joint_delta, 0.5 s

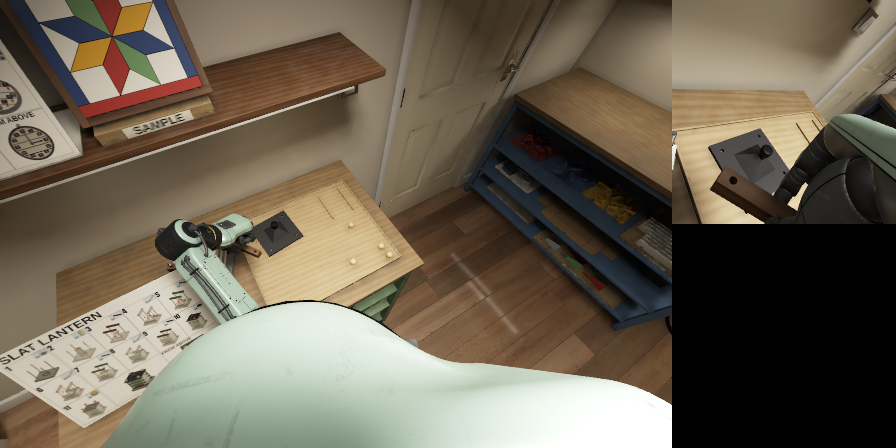R joints -25 14 104 -36 -102 59, 586 116 193, 0 -1 -100, 69 -73 0, 4, tips 19 40 148, 22 71 150, 8 54 75, -13 51 68. Torso joints 818. Base. Camera 97 -23 936, 52 -18 -83, -33 -95 0

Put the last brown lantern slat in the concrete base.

R476601391574601359496t502516494i502484494m500500500r500499500 B500500500
